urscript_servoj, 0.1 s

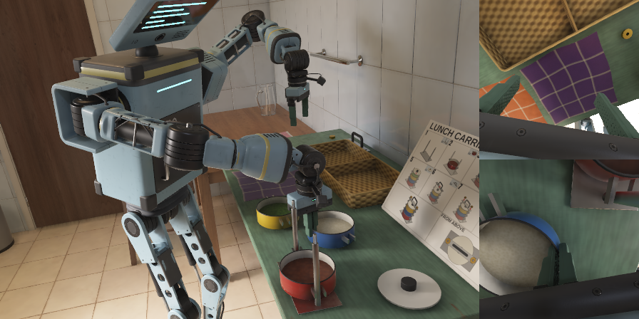R joints 89 9 -104 55 91 -73 -96, 554 -79 902, 0 0 -100, -59 -80 0, 3. L joints -24 125 23 119 -69 65 -139, 366 352 1091, 0 0 -100, 0 -100 0, 110. Torso joints 517. Base. Camera 881 -938 1482, -49 79 -36, 87 49 -11
servoj([1.5451, 0.1538, -1.8087, 0.9640, 1.5933, -1.2698, -1.6811]) # right
rq_move(247) # right
servoj([-0.4173, 2.1868, 0.4045, 2.0782, -1.1974, 1.1404, -2.4257]) # left
rq_move(0) # left
set_torso([0.517])
set_base([0.000, 0.000, 0.0000])

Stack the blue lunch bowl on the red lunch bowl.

servoj([1.5894, 0.1693, -1.8263, 1.0053, 1.6280, -1.2797, -1.6647]) # right
rq_move(255) # right
servoj([-0.4197, 2.1871, 0.4038, 2.0788, -1.1981, 1.1392, -2.4251]) # left
set_base([0.000, 0.000, -0.0001])
